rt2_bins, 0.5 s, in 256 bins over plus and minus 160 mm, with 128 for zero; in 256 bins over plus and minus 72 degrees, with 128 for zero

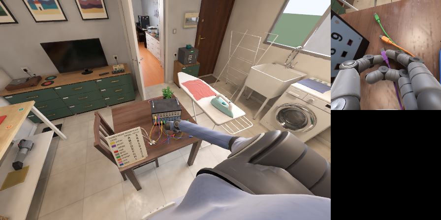R 682 -569 764, 20 -62 -76, -94 8 -32, 0, tips 0 -18 167, 15 8 174, -15 -25 119. Base. Camera 125 -53 1737, 61 -39 -69, -54 -84 0

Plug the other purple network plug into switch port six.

0 128 128 140 128 128 128 255 128 128 128 128 128 128 128 128 128 128 128 128
